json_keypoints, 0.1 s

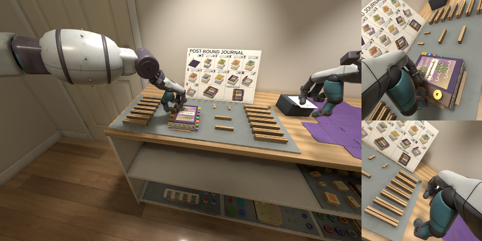R 741 -352 162, 0 0 -100, 100 0 0, 38, tips 22 18 144, 22 99 145, 8 54 93. L 794 146 59, -2 4 -100, -76 65 4, 4, tips 24 -40 133, 27 -73 135, 9 -56 78. Base. Camera 265 16 413, 78 15 -61, 18 -98 0
{"right": {"points": [740.8, -352.0, 281.6, 711.8, -351.4, 161.5, 770.1, -351.6, 161.6], "thumb": [21.7, 17.8, 144.0], "index": [22.2, 98.7, 145.3], "middle": [8.3, 54.4, 92.9]}, "left": {"points": [796.9, 140.5, 179.2, 785.0, 153.6, 59.8, 803.5, 137.6, 58.8], "thumb": [23.9, -39.9, 132.8], "index": [26.7, -73.3, 135.5], "middle": [8.8, -56.3, 78.5]}, "base": [0.0, 0.0, 0.000]}

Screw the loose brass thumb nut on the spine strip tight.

{"right": {"points": [741.9, -351.6, 280.6, 712.7, -351.1, 160.6, 771.3, -351.3, 160.6], "thumb": [22.0, 17.7, 143.1], "index": [21.6, 98.6, 144.9], "middle": [8.4, 54.4, 92.8]}, "left": {"points": [797.6, 140.2, 178.2, 790.1, 153.1, 58.7, 800.9, 136.3, 57.9], "thumb": [24.3, -45.5, 130.5], "index": [27.7, -67.2, 132.6], "middle": [8.8, -56.4, 78.5]}, "base": [0.1, -0.1, 0.000]}
